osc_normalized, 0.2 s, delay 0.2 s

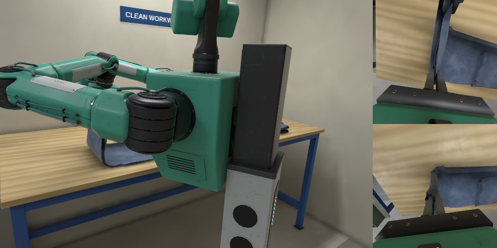R 661 -160 1004, -9 15 -98, -48 -87 -9, 5. L 531 -82 1004, 18 0 -98, -49 -87 -9, 6. Base. Camera -231 702 1248, 42 -87 -25, -90 -44 5

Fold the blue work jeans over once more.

[-0.009, 0.002, 0.006, -0.001, -0.003, 0.000, 0.95, -0.009, 0.003, 0.005, -0.001, -0.003, 0.000, 0.93, -0.182, -0.328, 0.000]
